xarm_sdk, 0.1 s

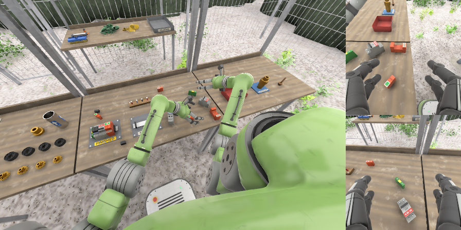R 589 -466 213, 81 7 -58, 9 -100 0, 126, tips 18 -74 147, 18 74 147, -18 74 147, -18 -74 147. L 431 -299 158, -4 -79 -61, -100 5 0, 97, tips 18 56 146, 18 -57 147, -18 -57 147, -18 57 147. Base. Head -22 55. Camera 100 -29 717, 53 -21 -82, -37 -93 0
right.set_servo_cartesian([589.4, -466.3, 213.1, 179.8, -54.9, 5.5])
right.set_gripper_position(850)
right.move_thumb(18.4, -73.8, 146.7)
right.move_index(18.4, 73.7, 146.7)
right.move_middle(-18.4, 73.7, 146.7)
right.move_ring(-18.4, -73.7, 146.7)
left.set_servo_cartesian([430.5, -298.9, 157.7, 179.8, -52.0, -92.7])
left.set_gripper_position(653)
left.move_thumb(18.4, 56.3, 146.3)
left.move_index(18.4, -56.6, 146.9)
left.move_middle(-18.4, -56.6, 146.9)
left.move_ring(-18.4, 56.5, 146.9)
base.move(0.0, 0.0, 0.0)
head.move(-21.6, 55.0)

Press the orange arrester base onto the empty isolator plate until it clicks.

right.set_servo_cartesian([589.5, -465.9, 213.2, 179.7, -54.9, 5.5])
right.move_middle(-18.4, 73.6, 146.7)
left.set_servo_cartesian([430.6, -298.6, 157.6, 179.8, -52.1, -92.7])
left.set_gripper_position(656)
left.move_index(18.4, -56.9, 146.9)
left.move_middle(-18.4, -56.9, 146.9)
left.move_ring(-18.4, 56.8, 146.9)
base.move(7.8, -50.0, -0.5)
